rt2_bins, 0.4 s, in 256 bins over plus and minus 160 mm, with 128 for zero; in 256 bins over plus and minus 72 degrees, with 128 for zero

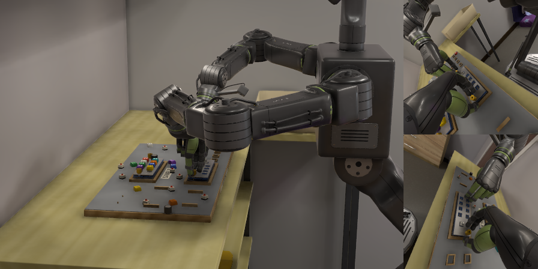R 406 -68 56, -1 0 -100, 37 93 -1, 22, tips 15 28 124, 24 65 125, 6 66 125, -10 41 65, -21 39 59. L 407 71 56, 0 0 -100, 25 97 0, 22, tips 15 -29 125, 23 -65 125, 6 -65 125, -10 -40 66, -21 -39 59. Base. Camera 174 1693 581, 13 -96 -26, -99 -13 0

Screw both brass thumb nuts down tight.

0 129 128 128 128 128 178 196 128 128 128 128 128 128 128 128 128 128 127 129 128 128 128 128 128 128 128 128 177 197 128 128 128 128 128 128 128 128 128 128 128 128 128 128 128 128 128 128
